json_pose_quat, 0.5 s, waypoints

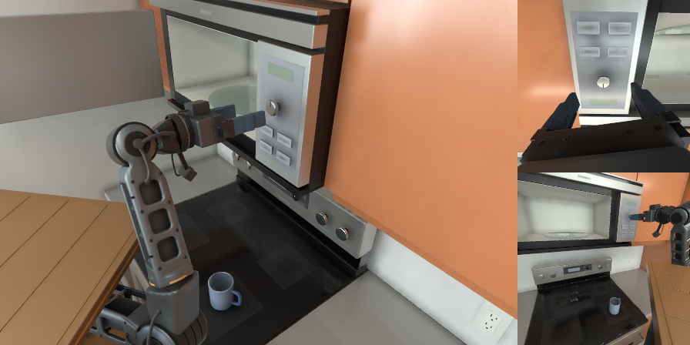R 451 -468 681, 71 -71 0, 70 69 -20, 94. Camera -170 -581 944, 84 11 -53, 14 -99 2
{"arm": {"position": [0.451, -0.468, 0.681], "rotation": [0.623, 0.205, 0.676, -0.335], "gripper": 0.094}}

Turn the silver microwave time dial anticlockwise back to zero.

{"arm": {"position": [0.444, -0.461, 0.680], "rotation": [0.622, 0.205, 0.678, -0.334]}}
